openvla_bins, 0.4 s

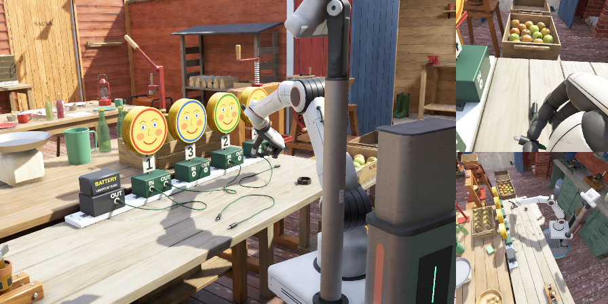R 144 24 2006, -29 78 56, 86 -4 51, 0, tips 25 51 154, 27 77 157, 10 64 89, -15 61 80, -31 60 72. Base. Camera 609, -3 -97 -26

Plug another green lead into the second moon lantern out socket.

101 139 142 125 86 121 0 128 128 128 128 128 128 128 128 128 128 128 128 128 128 128 128 128 128
